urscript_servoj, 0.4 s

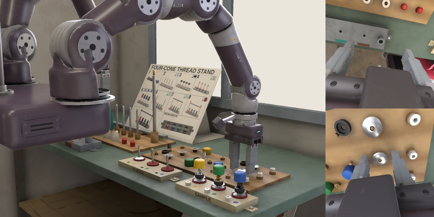R joints 6 55 19 75 1 32 -7, 520 -238 30, -1 1 -100, 0 -100 -1, 45. L joints 20 17 23 106 0 34 -20, 396 310 190, 0 0 -100, 0 -100 0, 94. Torso joints 743. Base. Camera -360 -944 385, 63 75 -17, 76 -65 -1
servoj([0.1126, 0.9659, 0.3232, 1.3070, 0.0207, 0.5513, -0.1307]) # right
rq_move(134) # right
servoj([0.3490, 0.2913, 0.4047, 1.8465, 0.0004, 0.5993, -0.3494]) # left
rq_move(0) # left
set_torso([0.743])
set_base([0.000, 0.000, 0.0000])

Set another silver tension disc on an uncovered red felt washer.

servoj([0.1094, 0.9662, 0.3252, 1.3081, 0.0146, 0.5455, -0.1216]) # right
rq_move(255) # right
servoj([0.3487, 0.2924, 0.4044, 1.8453, 0.0002, 0.6000, -0.3489]) # left
